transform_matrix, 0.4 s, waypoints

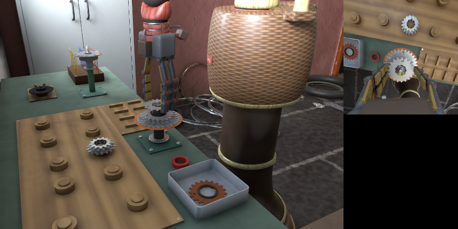R 453 346 126, 0 0 -100, 49 -87 0, 79. Camera 554 1088 421, -17 -90 -41, -98 18 0
matrix: 0.874 0.486 0.000 0.453 0.486 -0.874 0.000 0.346 0.000 0.000 -1.000 0.126; gripper: 0.079

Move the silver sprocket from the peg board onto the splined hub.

matrix: 0.877 0.481 0.003 0.453 0.481 -0.877 0.001 0.345 0.003 0.001 -1.000 0.121; gripper: 0.068
